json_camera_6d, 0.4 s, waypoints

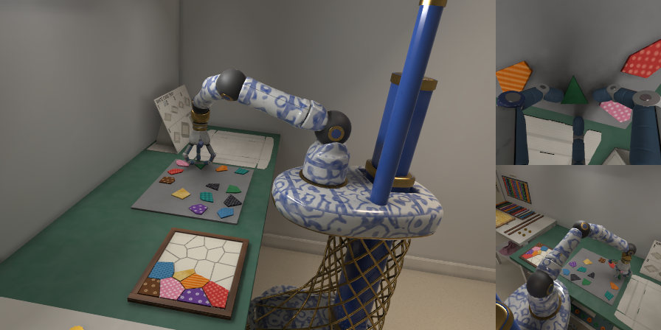R -207 -9 1419, -8 92 38, -94 -20 29, 48, tips 0 -32 132, 28 15 133, -27 16 132. Base. Camera 594, 9 -91 -40
{"arm": {"position": [-0.207, -0.009, 1.419], "rotation": [-0.340, 0.329, -0.881, -0.936, -0.203, 0.286], "gripper": 0.048, "thumb": [0.000, -0.032, 0.132], "index": [0.028, 0.015, 0.133], "middle": [-0.027, 0.016, 0.132]}, "base": [0.000, 0.000, 0.000]}

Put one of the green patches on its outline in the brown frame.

{"arm": {"position": [-0.201, 0.006, 1.423], "rotation": [-0.338, 0.329, -0.882, -0.937, -0.202, 0.284], "gripper": 0.038, "thumb": [0.000, -0.027, 0.132], "index": [0.023, 0.013, 0.132], "middle": [-0.023, 0.014, 0.132]}, "base": [0.000, 0.000, 0.000]}
